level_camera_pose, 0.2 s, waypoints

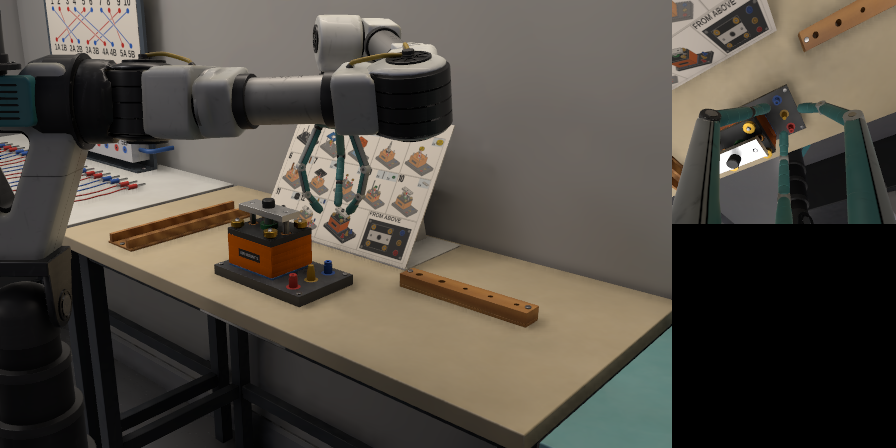R -4 377 1277, -1 100 -2, -15 -2 -99, 48, tips 0 -31 200, 26 15 199, -26 15 199. Base. Camera 532, 0 31 95, 100 1 0
R499594569499600498485498401048t500500500i500500500m500500500 B500500500

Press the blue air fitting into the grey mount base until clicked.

R506587563500600499485499401059t500495500i505503500m495503500
